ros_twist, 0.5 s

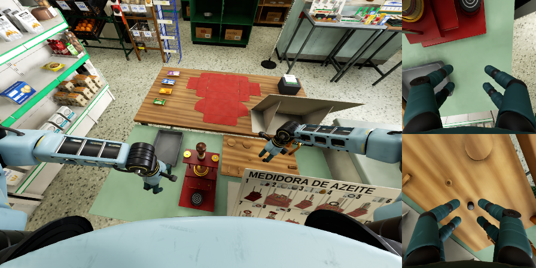R 414 -355 72, 0 0 -100, 67 -74 0, 30, tips 18 -23 131, 19 23 131, -19 23 131, -19 -23 131. L 276 161 162, 0 0 -100, -93 38 0, 54, tips 18 35 131, 19 -35 132, -19 -36 132, -19 35 131. Base. Camera 123 -2 730, 55 -1 -84, -2 -100 0

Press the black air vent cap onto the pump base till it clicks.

right_twist: {linear: {x: 0.000, y: 0.008, z: -0.030}, angular: {x: 0.00, y: -0.01, z: 0.66}}
right_gripper: {position: 0.030}
right_thumb: {thumb_x: 0.000, thumb_y: 0.000, thumb_z: 0.000}
right_index: {index_x: 0.000, index_y: 0.000, index_z: 0.000}
right_middle: {middle_x: 0.000, middle_y: 0.000, middle_z: 0.000}
right_ring: {ring_x: 0.000, ring_y: 0.000, ring_z: 0.000}
left_twist: {linear: {x: 0.055, y: 0.049, z: 0.028}, angular: {x: 0.01, y: 0.00, z: 0.56}}
left_gripper: {position: 0.054}
left_thumb: {thumb_x: 0.000, thumb_y: 0.000, thumb_z: 0.000}
left_index: {index_x: 0.000, index_y: 0.000, index_z: 0.000}
left_middle: {middle_x: 0.000, middle_y: 0.000, middle_z: 0.000}
left_ring: {ring_x: 0.000, ring_y: 0.000, ring_z: 0.000}
cmd_vel: {linear: {x: 0.000, y: 0.000}, angular: {z: 0.000}}
